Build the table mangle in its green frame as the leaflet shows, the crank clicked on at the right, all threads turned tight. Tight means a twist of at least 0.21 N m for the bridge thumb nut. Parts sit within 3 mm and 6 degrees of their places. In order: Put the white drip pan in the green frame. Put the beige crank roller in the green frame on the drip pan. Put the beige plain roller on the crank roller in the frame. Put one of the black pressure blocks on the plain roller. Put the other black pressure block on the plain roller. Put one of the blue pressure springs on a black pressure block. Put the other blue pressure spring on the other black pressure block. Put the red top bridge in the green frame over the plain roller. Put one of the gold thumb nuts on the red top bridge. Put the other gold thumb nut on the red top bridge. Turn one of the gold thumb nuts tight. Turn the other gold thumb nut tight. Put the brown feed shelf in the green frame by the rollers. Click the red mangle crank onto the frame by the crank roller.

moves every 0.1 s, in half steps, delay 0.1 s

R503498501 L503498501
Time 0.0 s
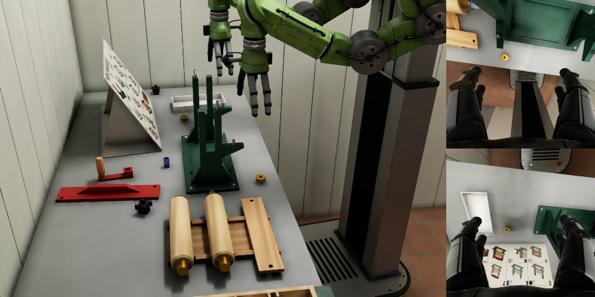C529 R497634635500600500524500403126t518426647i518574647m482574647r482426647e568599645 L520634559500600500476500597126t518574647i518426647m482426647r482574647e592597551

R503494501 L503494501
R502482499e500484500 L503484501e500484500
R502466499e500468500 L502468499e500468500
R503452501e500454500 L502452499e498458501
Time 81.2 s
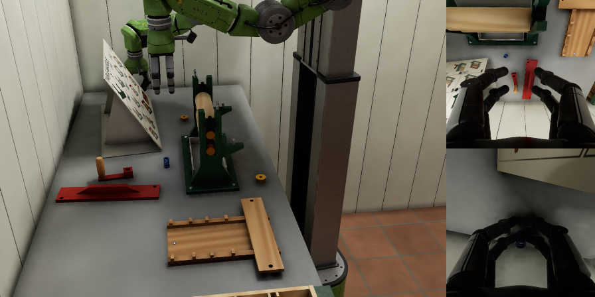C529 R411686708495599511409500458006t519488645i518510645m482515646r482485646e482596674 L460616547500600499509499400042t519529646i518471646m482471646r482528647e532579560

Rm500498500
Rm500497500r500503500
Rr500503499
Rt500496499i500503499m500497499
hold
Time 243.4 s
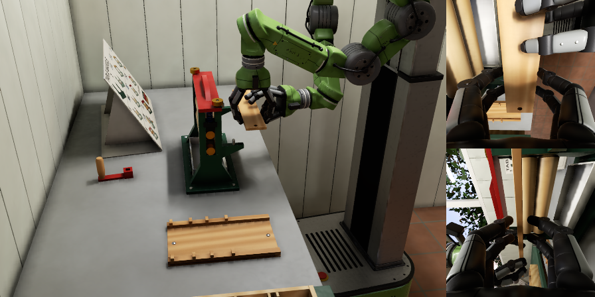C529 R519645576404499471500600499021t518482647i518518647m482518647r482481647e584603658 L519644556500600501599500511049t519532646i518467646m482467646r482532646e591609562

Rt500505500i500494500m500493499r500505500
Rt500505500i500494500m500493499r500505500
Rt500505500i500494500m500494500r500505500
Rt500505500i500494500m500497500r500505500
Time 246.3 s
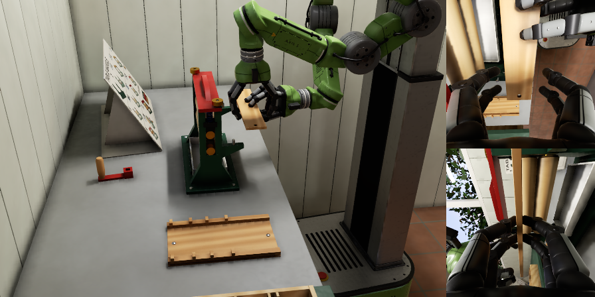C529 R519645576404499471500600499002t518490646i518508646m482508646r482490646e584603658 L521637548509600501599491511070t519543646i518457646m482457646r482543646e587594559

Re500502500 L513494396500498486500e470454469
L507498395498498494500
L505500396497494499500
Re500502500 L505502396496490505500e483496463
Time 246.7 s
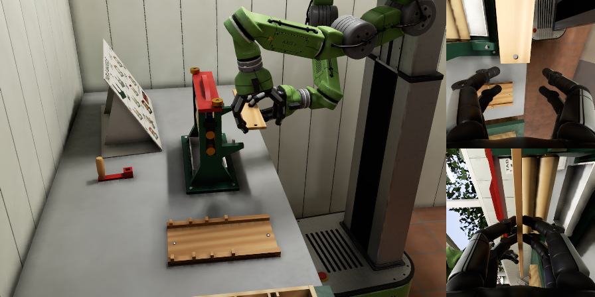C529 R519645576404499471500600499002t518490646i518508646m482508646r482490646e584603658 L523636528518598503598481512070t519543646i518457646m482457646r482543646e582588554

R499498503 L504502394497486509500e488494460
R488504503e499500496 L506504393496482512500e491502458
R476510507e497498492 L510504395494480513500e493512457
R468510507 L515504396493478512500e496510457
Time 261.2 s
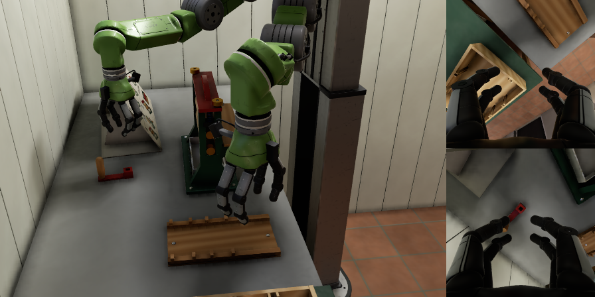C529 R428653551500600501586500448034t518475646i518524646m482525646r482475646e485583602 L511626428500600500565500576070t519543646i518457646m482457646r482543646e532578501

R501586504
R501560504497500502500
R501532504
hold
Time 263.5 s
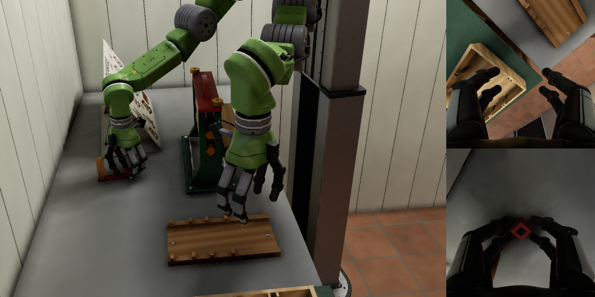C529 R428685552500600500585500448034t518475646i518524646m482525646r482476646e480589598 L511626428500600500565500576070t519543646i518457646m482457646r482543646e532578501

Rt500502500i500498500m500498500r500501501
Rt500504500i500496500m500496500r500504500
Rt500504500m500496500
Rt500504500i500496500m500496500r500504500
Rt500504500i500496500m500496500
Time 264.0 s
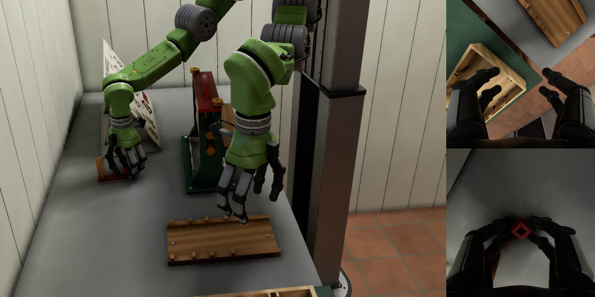C529 R428685552500600500585500447026t518479646i518521646m482521646r482476646e480589599 L511626428500600500565500576070t519543646i518457646m482457646r482543646e532578501

Rt500504500i500496500m500496500r500504500
Rt500504500i500496500m500496500r500504500
Rt500504500i500496500m500496500
Rt500504500i500496500m500496500r500504500
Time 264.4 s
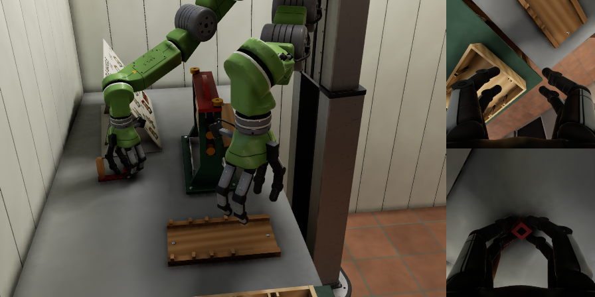C529 R428685552499600500585500447017t518484646i518517646m482517646r482478646e480589599 L511626428500600500565500576070t519543646i518457646m482457646r482543646e532578501

Rt500504500i500496500m500496500r500505500
Rt500504500i500496500m500496500
Rt500504500i500496500m500496500r500505500
Rt500504500i500501500m500496500r500505500
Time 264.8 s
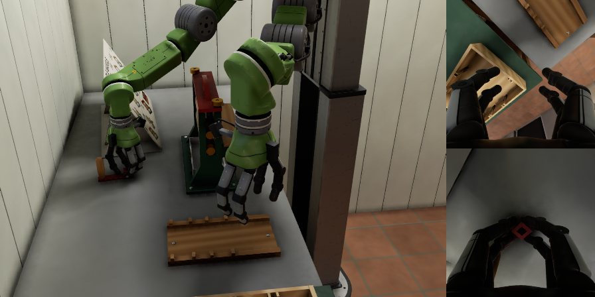C529 R428685552499600500585500447007t518490646i518513647m482512646r482480647e480589599 L511626428500600500565500576070t519543646i518457646m482457646r482543646e532578501

Rt500504500i500501500m500495500r500505500
Rt500504500m500501500r500506500
Rt500499500m500501500r500506500
Rr500506500
Rr500506500
Rr500507499
Rr500508499
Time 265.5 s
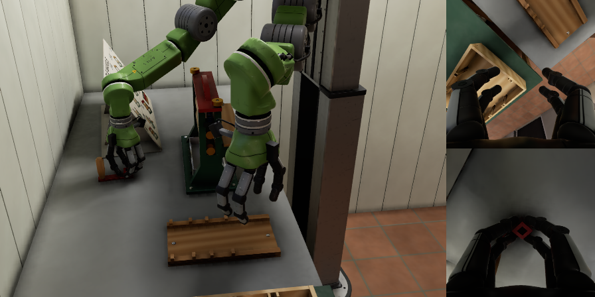C529 R428685552499600500585501447008t518491647i518514647m482512647r482483648e480589599 L511626428500600500565500576070t519543646i518457646m482457646r482543646e532578501

Rr500508499
Rr500507499
Rr500506500
Rr500506500
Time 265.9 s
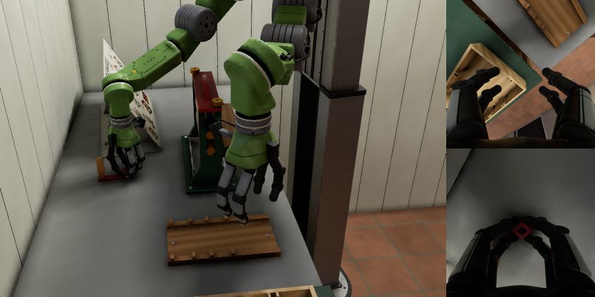C529 R428685552499600500585500447008t518490647i518514647m482512647r482488647e480589599 L511626428500600500565500576070t519543646i518457646m482457646r482543646e532578501

Rr500506500
Rt500505498i500492497m500491496r500509496
Rt500516492i500477489m500476488r500523487
Rt500524486i500465479m500465478r500533477
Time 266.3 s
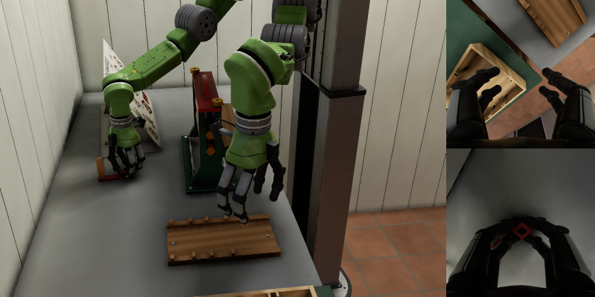C529 R428685552500600500585500447003t518492646i518511646m482510646r482494646e480589599 L511626428500600500565500576070t519543646i518457646m482457646r482543646e532578501

Rt500524485i500466478m500464476r500534476
Rm500466477
Rt499520488i500471482m500469480r500530479
Rt498514493i500477488m500476487r500524486
hold
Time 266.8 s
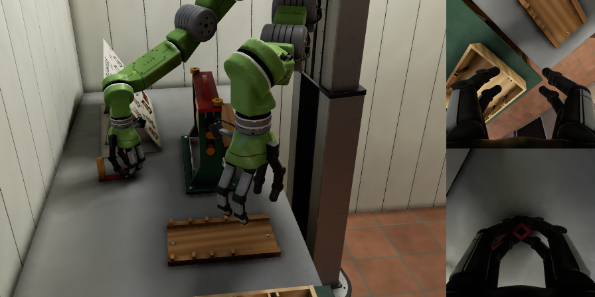C529 R428685552500600500585500448000t520496644i518509645m482507645r482495645e480589598 L511626428500600500565500576070t519543646i518457646m482457646r482543646e532578501

R501494502
R501476502t498515492
R501450502
R501422502t498516490i500475486m500474484r500526484
R501400502t498519488i501472483m501471481r501529481
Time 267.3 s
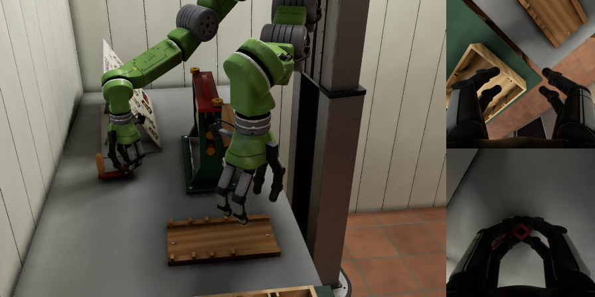C529 R428681552500600500585500448000t520495645i518509645m482508645r482495645e482589600 L511626428500600500565500576070t519543646i518457646m482457646r482543646e532578501

R501388502t498521487i501469481m501468479r501532478
R501388502t498522486i501467479m501466477r501533476
R500388500i501467479m501466477r501533476
R500388500i501467479m501466477r501533476
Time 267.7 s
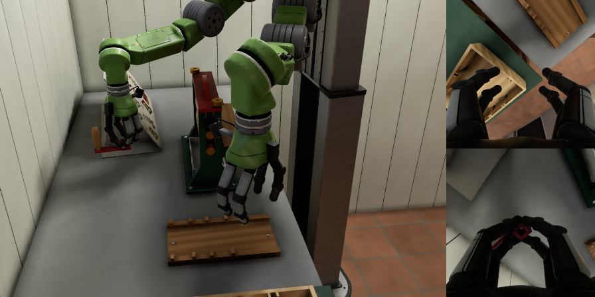C529 R428659552500600499585500448000t520496645i518509645m482507645r482495645e486586604 L511626428500600500565500576070t519543646i518457646m482457646r482543646e532578501

R500388500
R500388500
R501390502
R499394503
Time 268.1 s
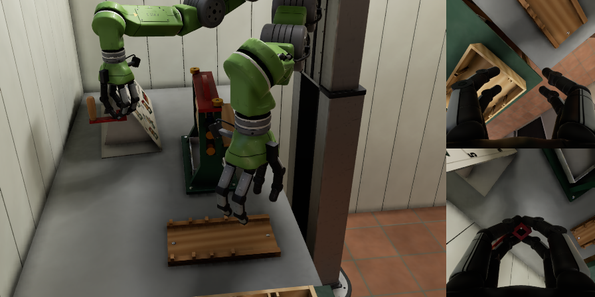C529 R428635552500600499585500448000t520496644i518509645m482507645r482495645e486579604 L511626428500600500565500576070t519543646i518457646m482457646r482543646e532578501

R501414502
R501436502
R501464502e497464495 Le499502498
hold
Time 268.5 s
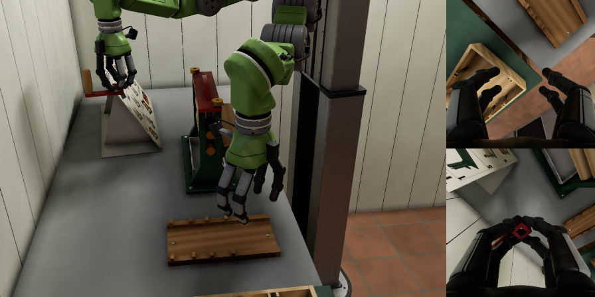C529 R428618552500600500585500448000t520496644i518509645m482507645r482495645e485571603 L511626428500600500565500576070t519543646i518457646m482457646r482543646e532578501

Ri501467478m501467477r501533476
Ri501467478m501467477r501533476
Ri501467478m501467477r501533476 B500499500
Ri501467479m501467478r501533477 B495493500
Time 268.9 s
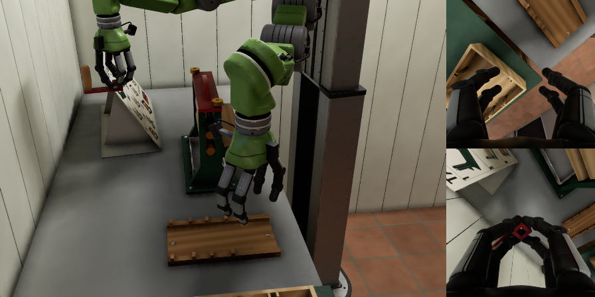C529 R428616552500600500585500448000t520496644i518509645m482507645r482495645e485568603 L511626428500600500565500576070t519543646i518457646m482457646r482543646e532578501

Ri501467479m501467478r501533477 B488481500
Ri501467478m501467477r501533476 B480468500
Ri502467478m502467477r501533476 B473459500
Ri502467478m502467477r502533476 B469453500
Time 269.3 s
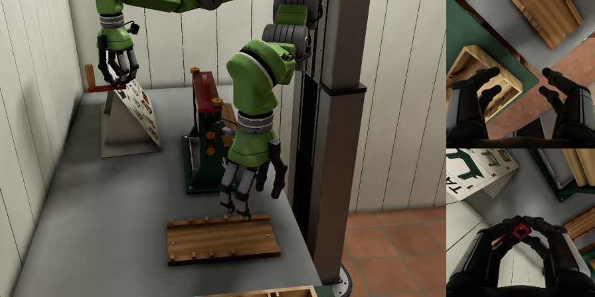C529 R430617558500600501585500448000t520496644i518509645m482507645r482495645e488568611 L513628434500600501565499576070t519543646i518457646m482457646r482543646e535578510

Ri502467478m502467477r502533476 B468452500
Ri502467478m502467477r502533476 B471455500
Ri502467478m502467477r502533476 B476463499
Rt497521486i502467478m502467477r502533476 B484475500
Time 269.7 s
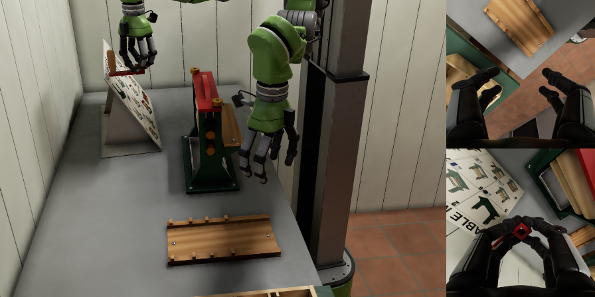C529 R440616584500600499585500448000t520496644i518509645m482507645r482495645e496568633 L523625460500600499565501576070t519543646i518457646m482457646r482543646e543578532

Ri502467478m502467477r502533476 B492489500
Ri502467479m502467478r502533477
Rt497521487i502467479m502466477r502533477
Ri502467479m502466477r502533477
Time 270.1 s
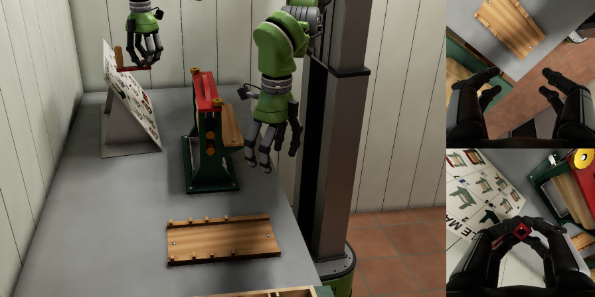C529 R442616591500600500585500448000t519496644i518509645m482507645r482495645e498568640 L525626467500600499565501576070t519543646i518457646m482457646r482543646e545578539

Ri502467479m502466477r502533477
Ri502467479m502466477r502533477
Ri502467479m502466477r502533477
Ri502467479m502466477r502533477
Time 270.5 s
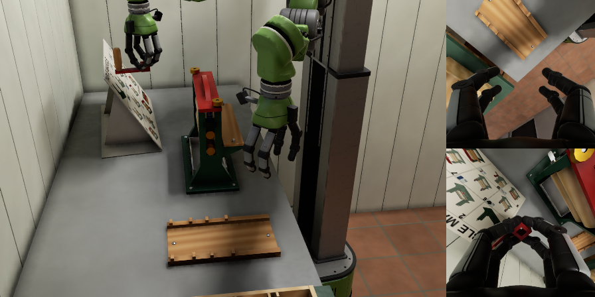C529 R442616590500600500585500448000t519496644i518509645m482507645r482495645e498568641 L525626466500600500565500576070t519543646i518457646m482457646r482543646e545578539

Ri502467479m502466477r502533477
Ri502467479m502466477r502533477
Ri502467479m502466477r502533477
R497494509503500505500i502467479m502466477r502533477
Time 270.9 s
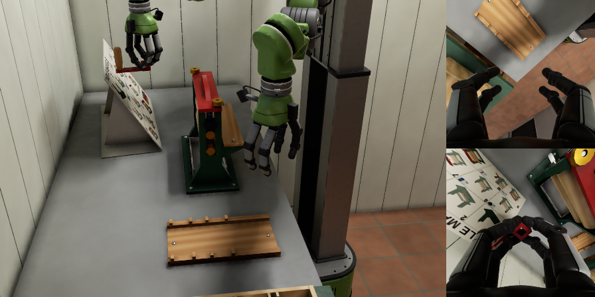C529 R442616590500600500585500448000t519496644i518509645m482507645r482495645e498568641 L525626466500600500565500576070t519543646i518457646m482457646r482543646e545578539

R483482528513498516500i502467478m502466477r502533477
R463472546524496529500i502467478m502466477r502533477
R447462557535494542500i502467479m502466477r502533477
R435450562544492548500i502467479m502466477r502533477
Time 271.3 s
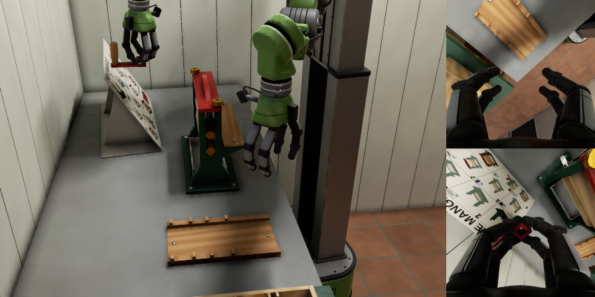C529 R437613595489599509585514449000t519496644i518509645m482507645r482495645e499567641 L525626466500600500565500576070t519543646i518457646m482457646r482543646e545578539

R432438560547492553500i503467478m502466477r502533477
R435428555546492556500i503467478m503466477r503533477
R442420553546492556500i503467478m503466477r503533477
R447410547545490557500i503467478m503466477r503533477
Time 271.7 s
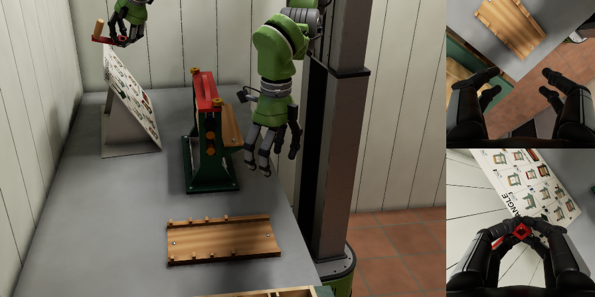C529 R422601608454581536574557465000t519496644i518509645m482507645r482495645e503566640 L524626466500600500565500576070t519543646i518457646m482457646r482543646e545578539

R454406543545490557500i503467478m503466477r503533477
R463406534543490558500i503467478m503466477r503533477
R472412526541488559500i503467478m503466477r503533477e524526518
R483422521539486558500i503467478m503466477r503533477e528530527
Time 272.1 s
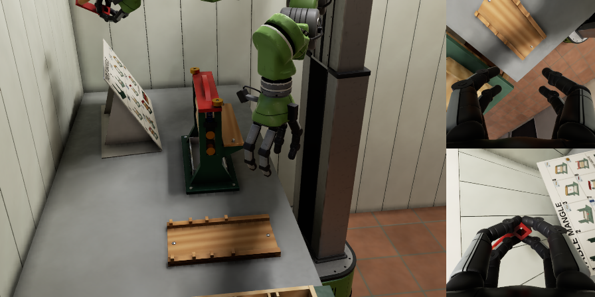C529 R410581617426542552546589493000t519496644i518509645m482507645r482495645e507570641 L525626466500600500565500576070t519543646i518457646m482457646r482543646e545578539

R494436521537484559500i503467478m503466477r503533477
R506456527538482561500i503467479m503466477r503533478
R518486538536482562500i503467479m503466477r503532478
R530518552537484559500i503467478m503466477r503532478
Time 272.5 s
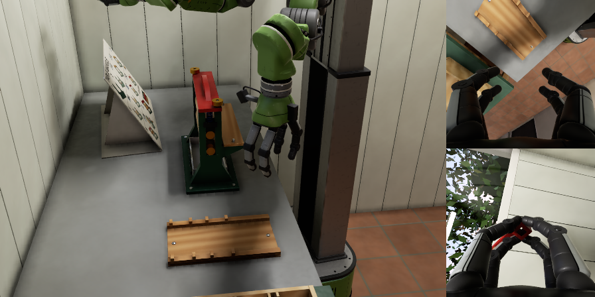C529 R408565622412487546499597525000t519496644i518509645m482507645r482495645e516581653 L525626466500600500565500576070t519543646i518457646m482457646r482543646e545578539

R542546568540486557500i503467478m503466476r503532478
R550564575545488554500i503467478m503466476r503532478
R555572569552492550500i503467478m503466476r503532478
R556574552556494545500i503467478m503466476r503532478
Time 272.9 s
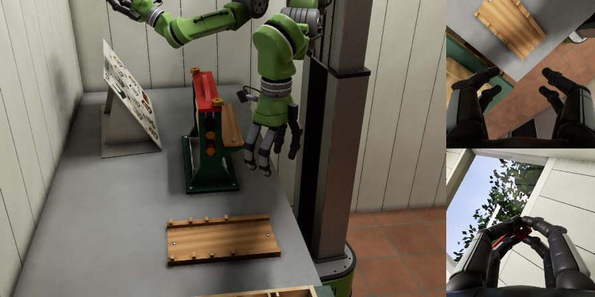C529 R416572633420447529464581546000t519496644i518509645m482507645r482495645e524590664 L525626466500600500565500576070t519543646i518457646m482457646r482543646e545578539

R554576531559494538500i503467478m503466476r503532478
R549576513563496533500i503467478m503466476r503532478
R546578496566496528500i503467478m503466476r503532478
R543584481566494524500i503467478m503466476r503532478
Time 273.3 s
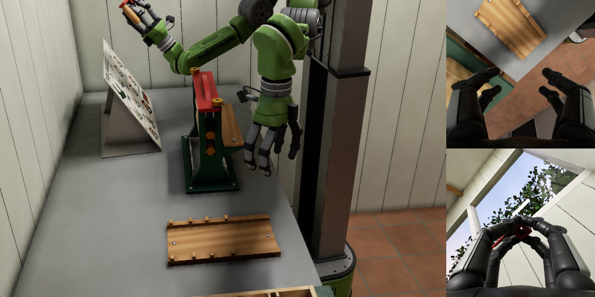C529 R427586639439421497443541571000t519496644i518509645m482507645r482495645e527599668 L525626466500600500565500576070t519543646i518457646m482457646r482543646e545578539

R542592472565490519500i503467478m503466476r503532478
R542596470565488519500i503467478m503466476r503532478
R544600469564488517500i503467478m503466476r503532478
R546604467563486516500i503467478m503466476r503532478
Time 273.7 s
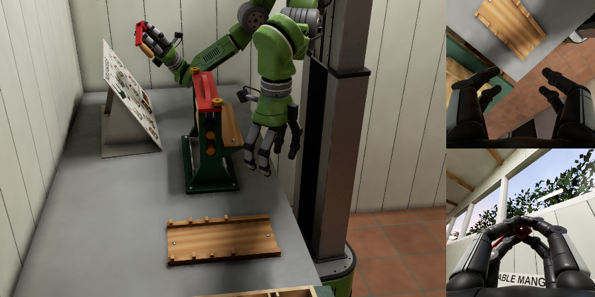C529 R437606632453424455435495576000t519496644i518509645m482507645r482495645e525604669 L525626466500600500565500576070t519543646i518457646m482457646r482543646e545578539

R551606471562482514500i503467478m503466476r503532478
R555604478557478513500i503467478m503466476r503532478
R559602485554476512500t496521487i503467478m503466476r504532478
R564600491552472514500i504467478m503466476r504532478
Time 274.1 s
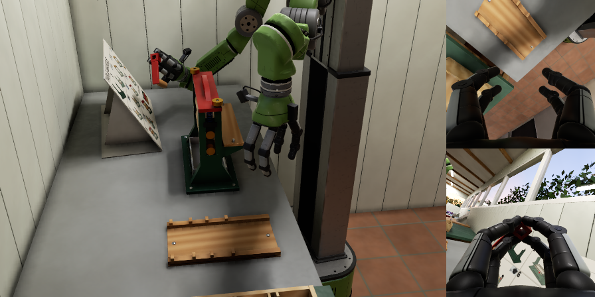C529 R447628625467448421430458557000t519496644i518509645m482507645r482495645e522606671 L525626466500600500565500576070t519543646i518457646m482457646r482543646e545578539

R572594500549470513500i504467478m503466476r504532478
R578590509547468512500t497521487i504467478m504466476r504532478
R583586517542464513500i504467478m504466476r504532478
R578574520537466512500i504467478m504466476r504532478
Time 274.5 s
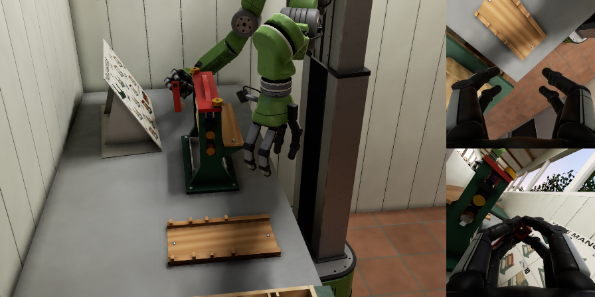C529 R463650624489477403427436523000t519496644i518509645m482507645r482495645e520607673 L524626466500600500565500576070t519543646i518457646m482457646r482543646e545578539

R564560517529472507500i504467478m504466476r504532478
R545542511521480506500i504467478m504466476r504532478
R522520505511488502500i504467478m504466476r504532478
Ri504467478m504466476r504532478
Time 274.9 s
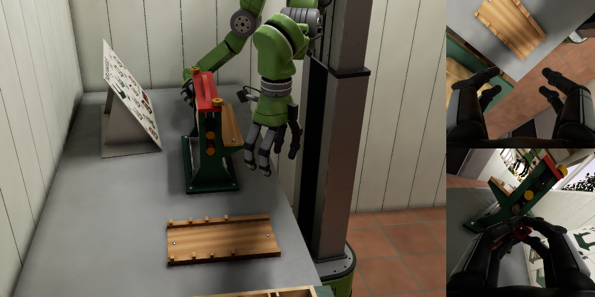C529 R477664627509498400429429495000t519496644i518509645m482507645r482495645e520608674 L525626466500600500565500576070t519543646i518457646m482457646r482543646e545578539

R501498502i504467478m504466476r504532478
Ri504467478m504466476r504532478
R504498499501500497500i504467478m504466476r504532478
R509494489501500490500i504467478m504466476r504532478
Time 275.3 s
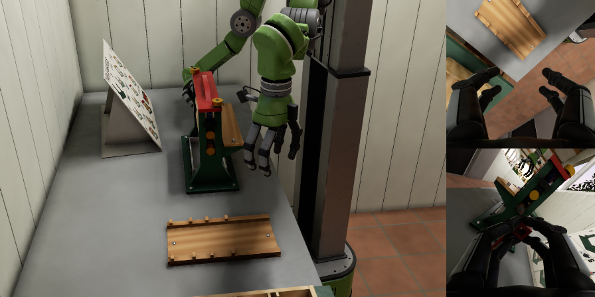C529 R478664627511500401430429492000t519496644i518509645m482507645r482495645e520608674 L524626466500600500565500576070t519543646i518457646m482457646r482543646e545578539

R513492480501500483500i504467478m504466476r504532478
R517490475501500480500i504467478m504466476r504532478
R514490474501500480500i504467478m504466476r504532478
R513492472500502486500i504467478m504466476r504532478
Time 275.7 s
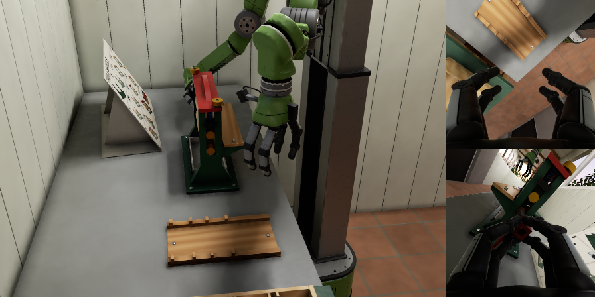C529 R480663623512500401422437491000t519496644i518509645m482507645r482495645e524608672 L525626466500600500565500576070t519543646i518457646m482457646r482543646e545578539

R508494476499502491500i504467478m504466476r504532478
Ri504467478m504466476r504532478
Ri504467478m504466476r504532478
R502500503500500500500i504467478m504466476r504532478
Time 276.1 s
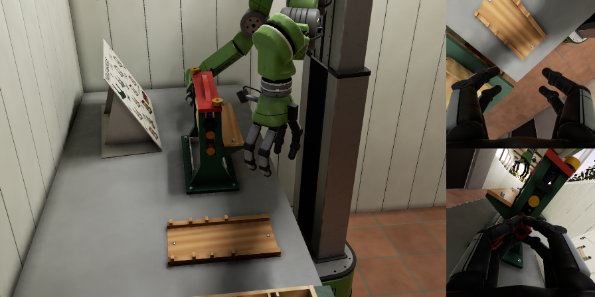C529 R481662618511499401418444491000t519496644i518509645m482507645r482495645e528608671 L525626466500600500565500576070t519543646i518457646m482457646r482543646e545578539

Ri504467478m504466476r504532478
Ri504467478m504466476r504532478
R502500499502500499500i504467478m504466476r504532478
R502500496i504467478m504466476r504532478
R504500495i504467478m504466476r504532478
